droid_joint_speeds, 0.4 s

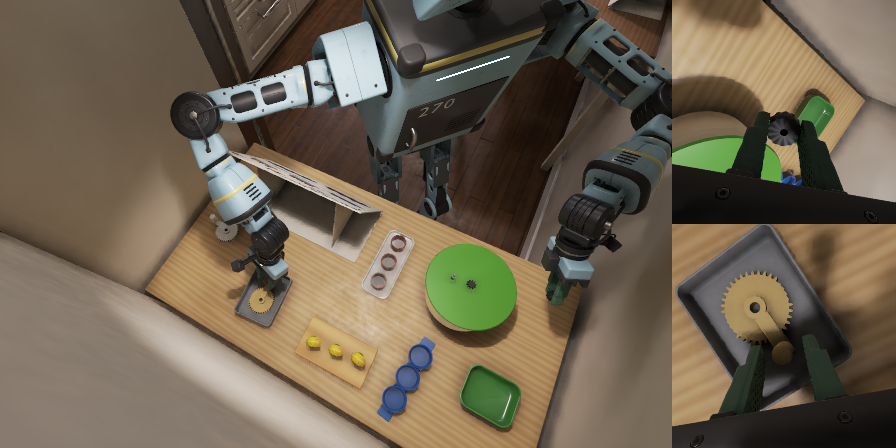R joints 58 99 -89 114 -129 51 101, 259 -602 48, 15 -32 -94, -90 -43 0, 34. L joints 96 21 -93 89 61 -64 140, 578 27 198, 49 -20 -85, 76 -38 53, 27. Torso joints 506. Base. Camera 617 -450 1047, -41 8 -91, 34 94 -7

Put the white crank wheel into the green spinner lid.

[0.05, 0.38, 0.11, 0.00, 0.73, -0.08, -1.15, 0.58, 0.02, 0.00, 0.01, 0.01, 0.00, -0.02, 0.00, 1.00, -0.005, 0.000, 0.000, 0.000]
